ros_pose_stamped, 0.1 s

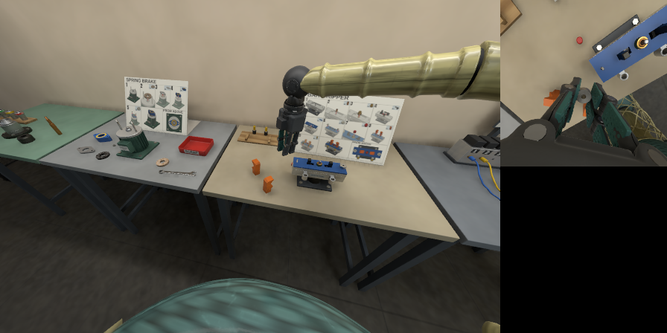R 673 12 159, 0 0 -100, -77 -64 0, 21. Base. Camera 132 20 532, 72 18 -67, 24 -97 0
pose: {position: {x: 0.6725, y: 0.0125, z: 0.1587}, orientation: {x: -0.905, y: 0.425, z: 0.000, w: 0.001}}
gripper: {position: 0.0206}
base: {forward: 0.0000, left: 0.0000, turn_left: 0.000}

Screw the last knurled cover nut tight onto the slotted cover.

pose: {position: {x: 0.6744, y: 0.0008, z: 0.1605}, orientation: {x: -0.965, y: 0.261, z: 0.000, w: 0.001}}
gripper: {position: 0.0000}
base: {forward: 0.0001, left: 0.0000, turn_left: 0.000}
